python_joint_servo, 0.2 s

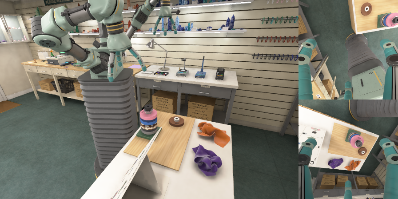R joints 23 123 -8 96 -88 122 81, 279 -507 439, 7 18 -98, 51 84 19, 142, tips 0 -82 147, 71 41 147, -71 41 147. L joints 141 -5 -109 45 -95 144 -95, 452 -31 557, 0 0 -100, 0 -100 0, 142, tips 0 82 147, 71 -41 147, -71 -41 147. Torso joints 475. Base. Camera 439 -1125 604, -9 89 -44, 100 8 -3
right.servo_j([0.399, 2.155, -0.137, 1.674, -1.544, 2.127, 1.421])
right.gripper.move(0.142)
right.move_thumb(0.000, -0.082, 0.147)
right.move_index(0.071, 0.041, 0.147)
right.move_middle(-0.071, 0.041, 0.147)
left.servo_j([2.456, -0.085, -1.897, 0.791, -1.657, 2.506, -1.664])
left.gripper.move(0.142)
left.move_thumb(0.000, 0.082, 0.147)
left.move_index(0.071, -0.041, 0.147)
left.move_middle(-0.071, -0.041, 0.147)
torso.move(0.475)
base.move(0.000, 0.000, 0.000)

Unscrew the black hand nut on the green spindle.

right.servo_j([0.567, 2.079, -0.297, 1.729, -1.552, 2.114, 1.574])
left.servo_j([2.457, -0.085, -1.899, 0.788, -1.657, 2.509, -1.668])
